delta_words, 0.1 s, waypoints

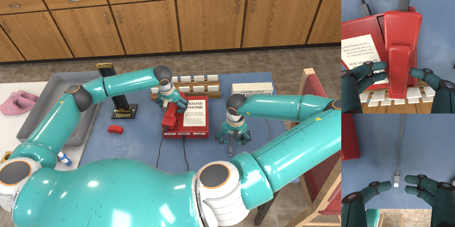R 137 836 517, 0 100 1, 100 1 -4, 25, tips 0 -22 129, 12 20 131, -12 20 131. L -92 794 685, 5 99 16, -95 0 31, 44, tips 0 32 130, 12 -30 131, -12 -30 131. Base. Camera 880, -10 76 64, 99 13 0

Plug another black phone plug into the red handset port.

R up 1t500499500i500500500m500500500 L up 1 tipright 1 close 13t500493500i500507500m500507500 B500500500
